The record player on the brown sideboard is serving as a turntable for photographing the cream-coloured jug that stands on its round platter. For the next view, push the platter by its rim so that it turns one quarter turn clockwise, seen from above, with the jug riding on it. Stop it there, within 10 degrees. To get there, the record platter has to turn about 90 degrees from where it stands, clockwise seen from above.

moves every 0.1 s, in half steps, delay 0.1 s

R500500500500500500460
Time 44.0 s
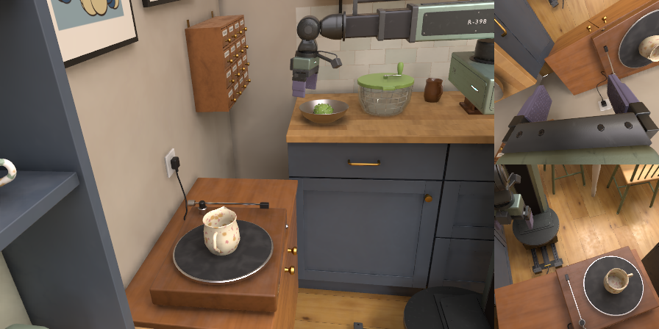C526 R539589560492600501455498411094e567540555

R500500496498504501460
R498500488496510500460
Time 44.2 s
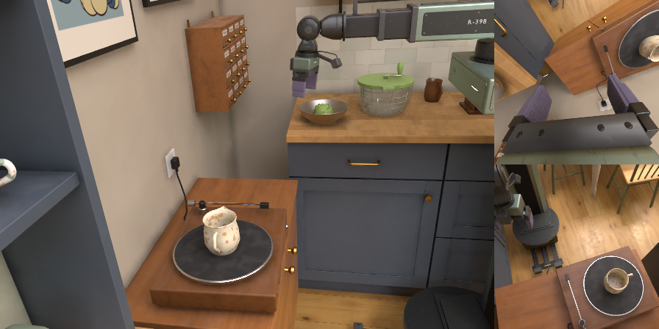C526 R539589560492600501454497411094e567540555

R497500477491518500500
R495500469488526502460
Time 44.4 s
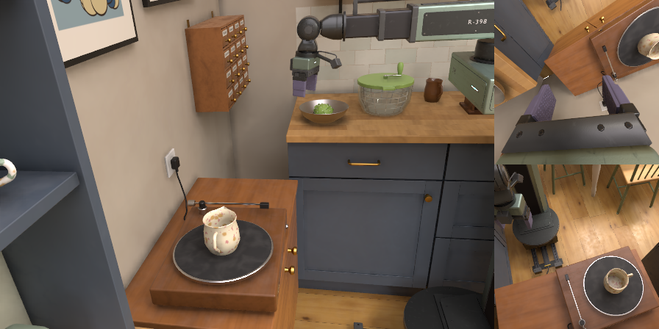C526 R539589558492600499450495414072e567540554

R494498463485530501460
R494498458485532501460
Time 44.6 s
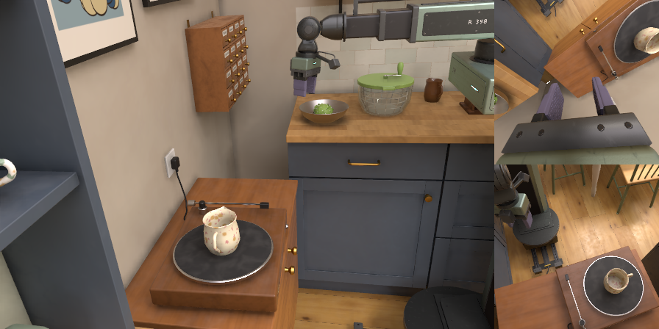C526 R538589554491599495441491420043e567540553

R491498457485534501465
R489496458485534501500
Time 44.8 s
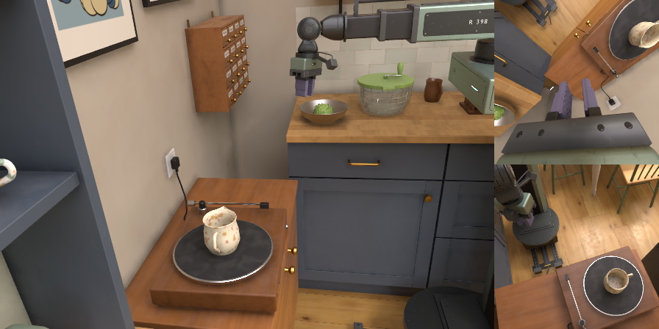C526 R537589550490599491431486429014e567540551

R489496461483534502500
R489496461483534502500
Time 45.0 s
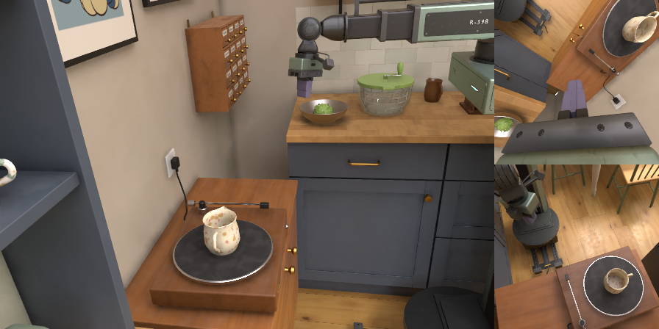C526 R536588545488598486422482439000e567540549

R489496461484534499500
R487494462484534499500
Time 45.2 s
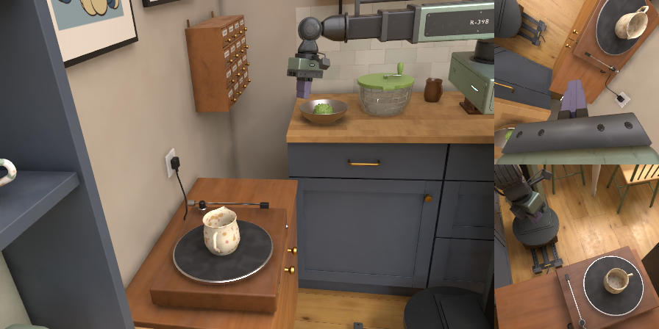C526 R535588541485597482415478452000e567540547

R488494464483534502500
R488494464483534502500
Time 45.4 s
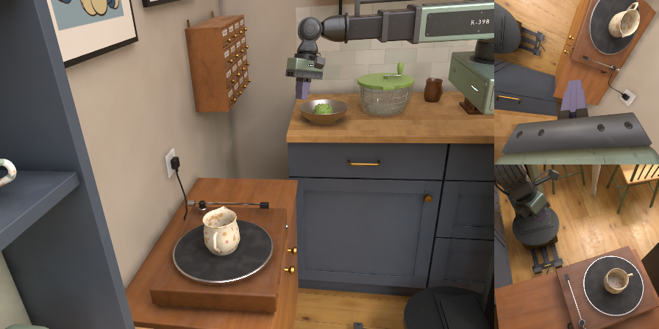C526 R533587536483596478410476465000e567540545

R486492464485532501500
R483492468484532499500
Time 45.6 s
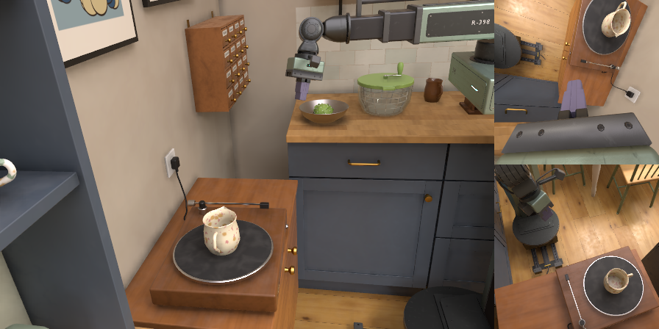C526 R532587532479594475406473478000e567540543

R483492468484534499500
R484494470485534501500
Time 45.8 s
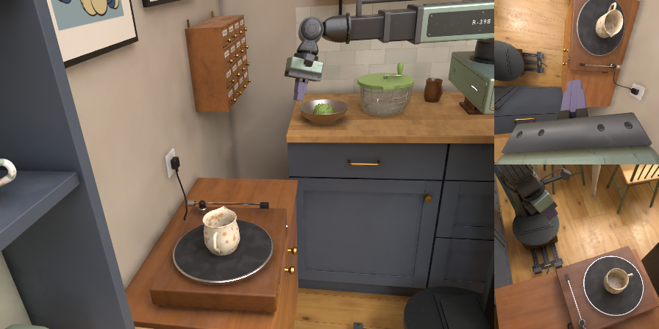C526 R530586529476593472404473492000e567540542

R487492471484534499500
R485492472482534500500
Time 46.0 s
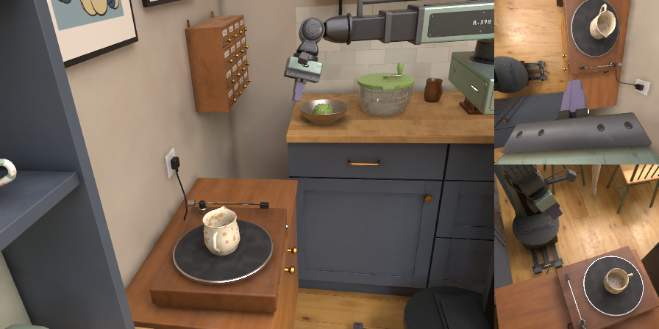C526 R528585525472591470404473507000e567540540

R483492473485534501500
R484492474484534499500
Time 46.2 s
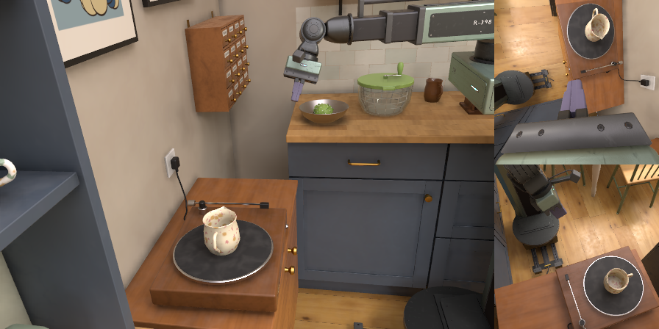C526 R527584522468589468406474521000e567540538

R485490476484534499500
R484490479484532499500
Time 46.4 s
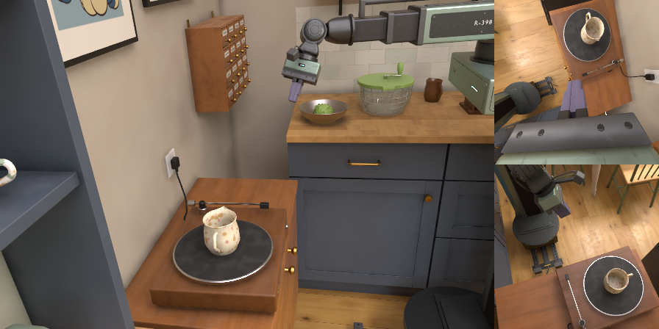C526 R525583519464587467409476535000e568541536

R484490479484532499500
R485490481484534499500
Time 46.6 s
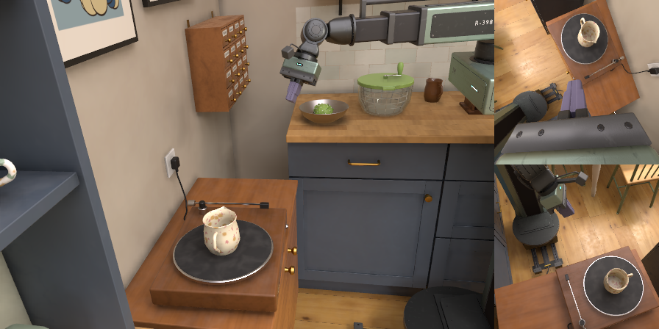C526 R523582517460586467415479547000e568541534

R486492482486534498500
R486492482485534497500
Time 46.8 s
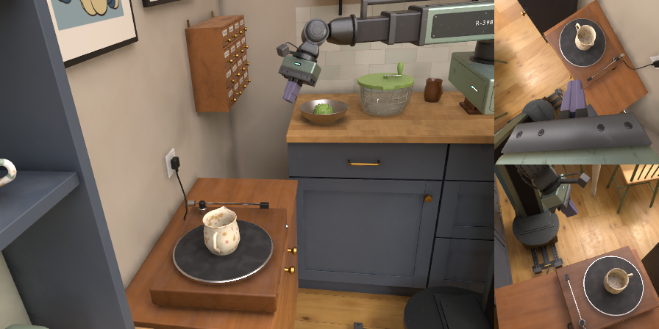C526 R522581515456584467422482560000e568541532

R485492485483534498500
R486492487484534499500
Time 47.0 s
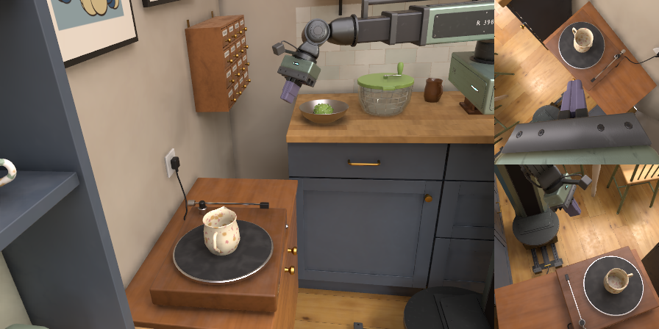C526 R520580513453582468430487570000e568540530

R489494488486532498500
R491494487486530498500
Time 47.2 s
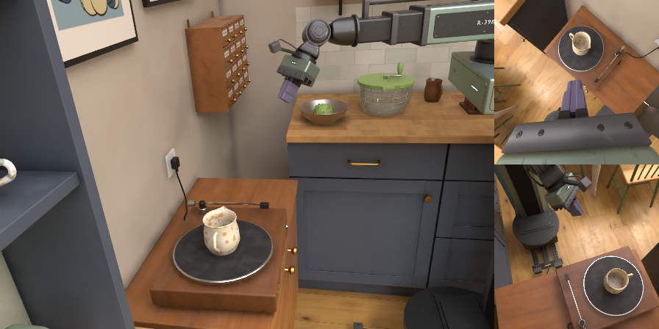C526 R519580512449581470440492579000e568540529

R493496490488526499500
R495498494491520500500
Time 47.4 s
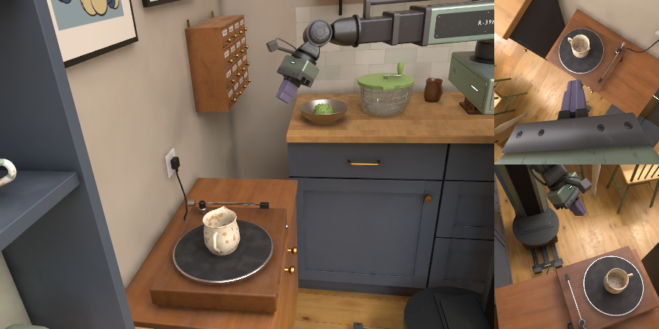C526 R518579510447580471449497586000e569540527

R496498497494512501500
R499498498497504499500
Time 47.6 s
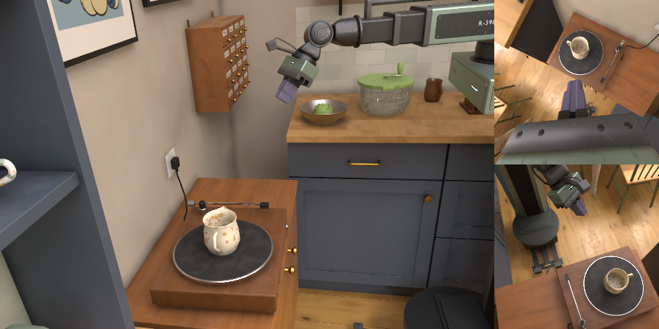C526 R517579510445579473455500589000e569540526

hold
R500500500
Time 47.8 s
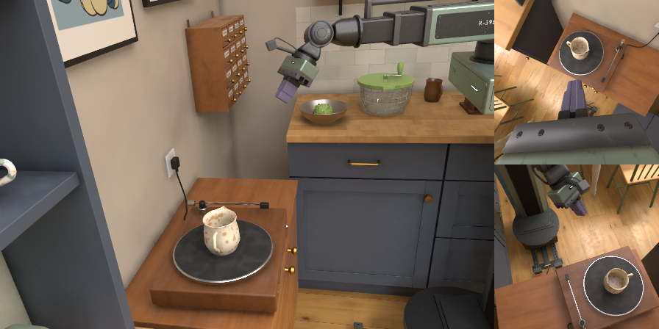C526 R517579510445579473456500590000e569540525

hold
R500502500
R500508500
R500514500e500514500
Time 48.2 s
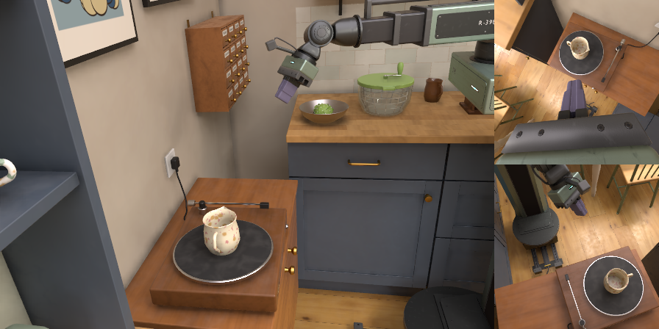C526 R517579510445579473456500590000e569540525

R500520500e500520500
R500526500e500526500
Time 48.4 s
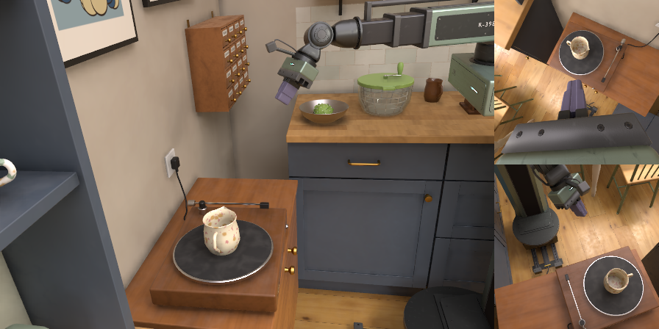C526 R517580510445579473456500590000e569542525

R500532500e500532500
R500538500e500538500
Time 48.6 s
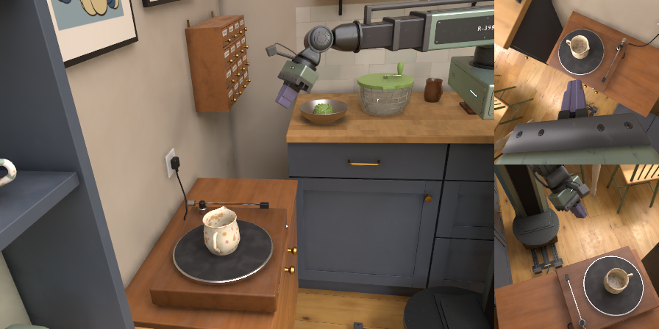C526 R517583510445579473456500590000e569545525

R500546500e499540498
R500550500e496544497
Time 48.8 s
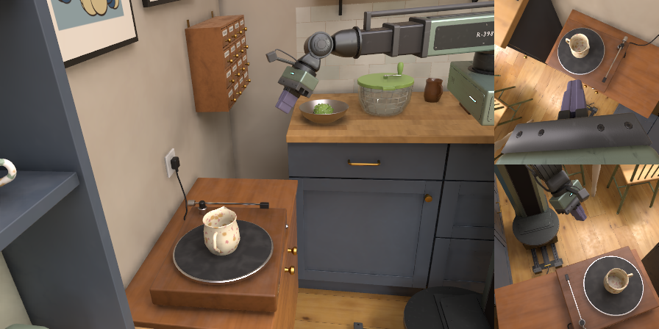C526 R517587510445579473456500590000e569549525

R500556500e496544497
R500554500e496542497
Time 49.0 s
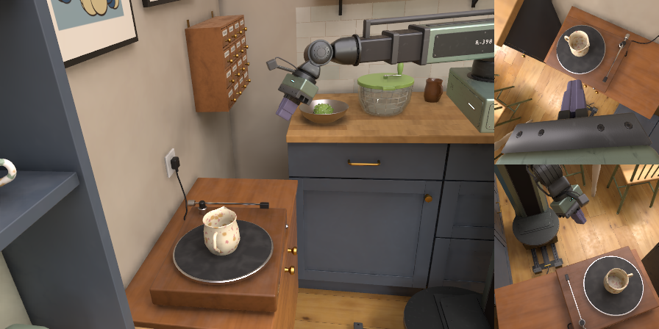C526 R517592510445579473456500590000e569554525

R500554500e497544499
R500552500e500544500
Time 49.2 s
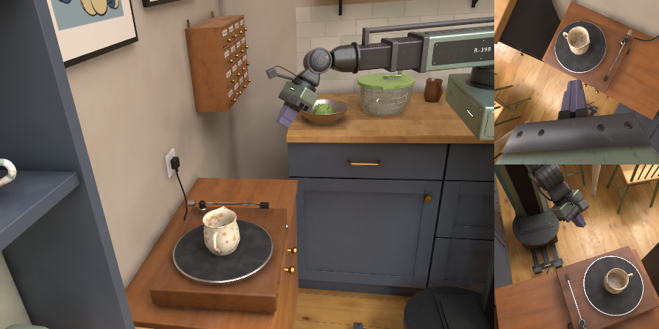C526 R517598510446580473456500590000e568559525

R500552500e499542498
R500552500e500544500
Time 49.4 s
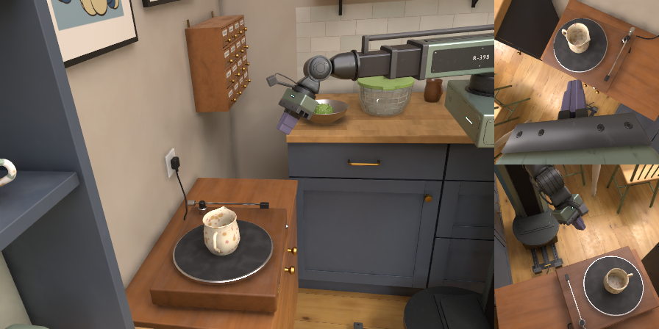C526 R517603510446580473456500590000e568564525

R500550500e500544500
R500554500e499542498
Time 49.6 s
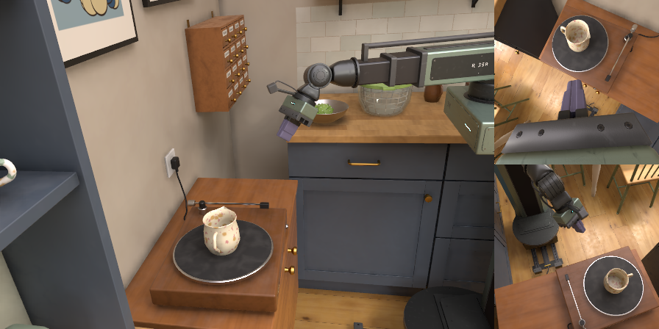C526 R517608510446580473456500590000e568569525

R500554500e497542499
R500550500e500544500
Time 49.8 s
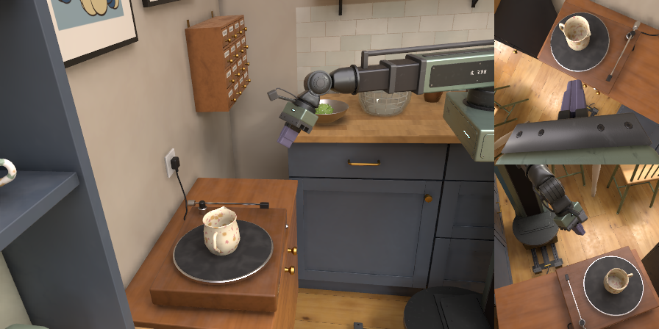C526 R517613510446580473456500590000e568574525

R500550500e500544500
R500552500e500544500
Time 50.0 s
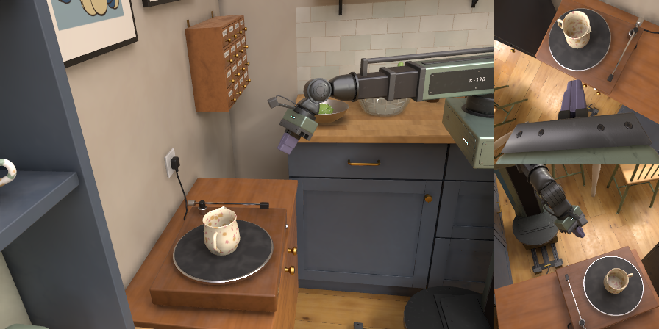C526 R517618510446580473456500590000e568579525

R500554500e497544499
R500554500e499542498
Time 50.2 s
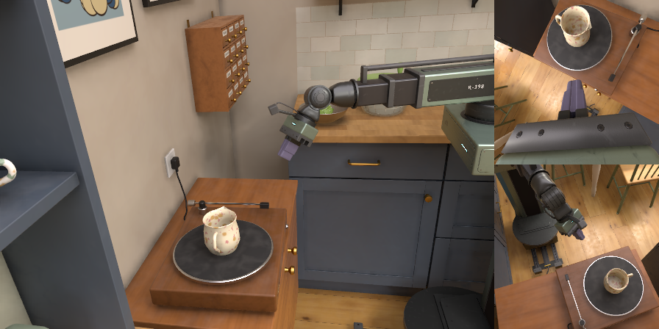C526 R517624510446580473456500590000e568586525

R500554500e499542498
R500550500e500542500
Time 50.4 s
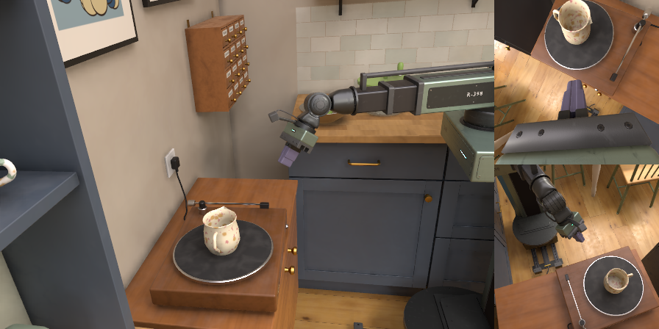C526 R517628510446580473456500590000e568589525

R500552500e500542500
R501552502e500542500
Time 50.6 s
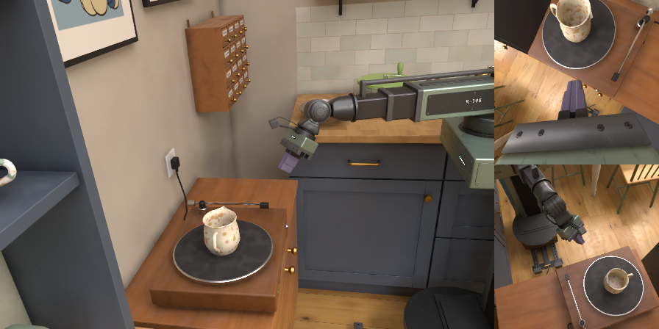C526 R517633510446580473456500590000e568594525

R500552500e500542500
R500552500e499542498
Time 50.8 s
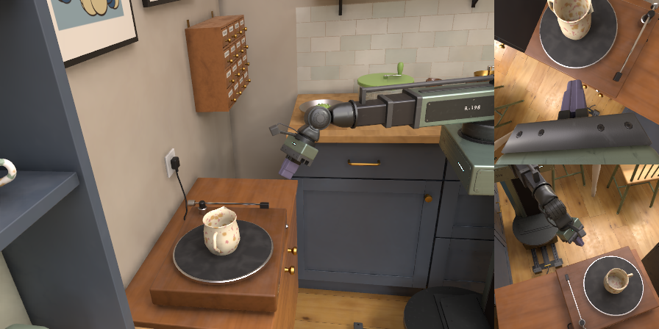C526 R517638510446580473456500590000e568599525

R500552500e499544498
R500552500e500544500
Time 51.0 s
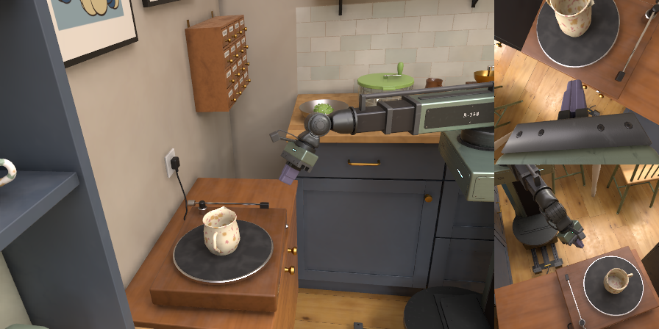C526 R517643510446580473456500590000e568604525

R500552500e499544498
R500552500e500542500
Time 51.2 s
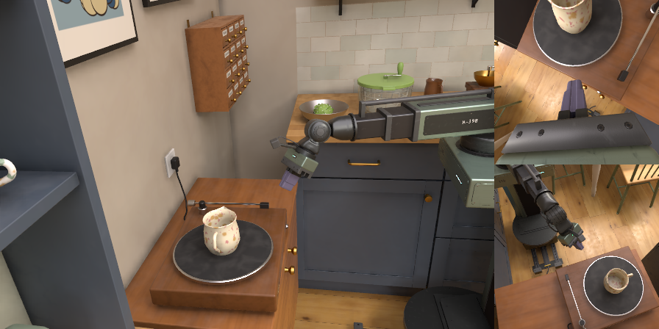C526 R517648510446580473456500590000e568609525

R500552500e500544500
R500552500e500542500
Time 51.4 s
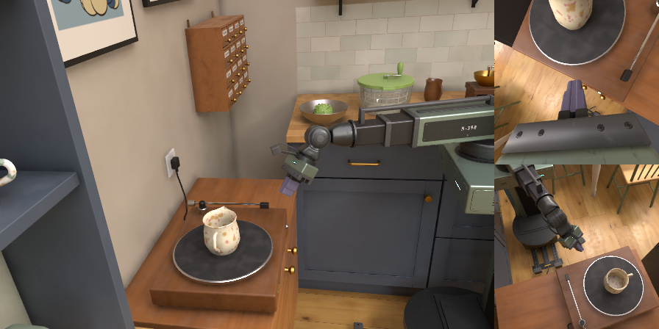C526 R517653510446580473456500590000e568614525

R500552500e499544498
R500552500e499544498
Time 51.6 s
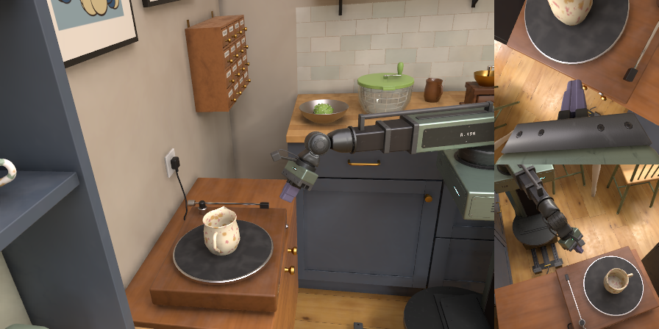C526 R517658510446580473456500590000e568619525

R500552500e500544500
R500552500e500544500
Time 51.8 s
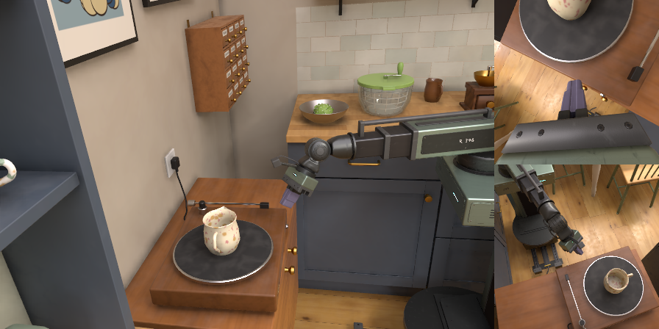C526 R517663510446580473456500590000e568624525

R500550500e500544500
R500546500e502542499
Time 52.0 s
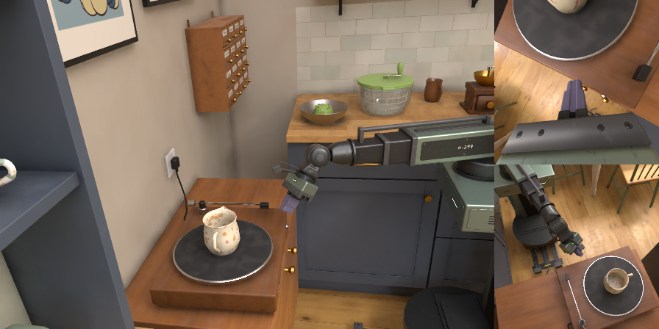C526 R517668510446580473456500590000e568629525

R500542500e503544501
R500534500e503536501
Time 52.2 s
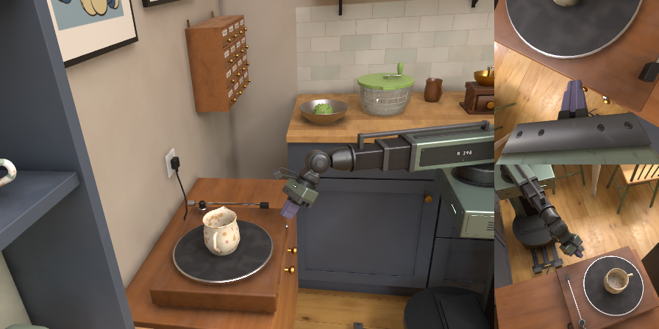C526 R517672510446579473456500590000e569634525

R500524500e500524500
R500514500e500514500
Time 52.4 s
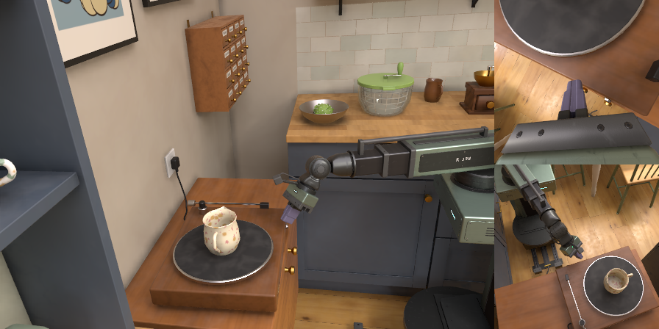C526 R517677510445579473456500590000e569638525

R500508500e500508500
hold
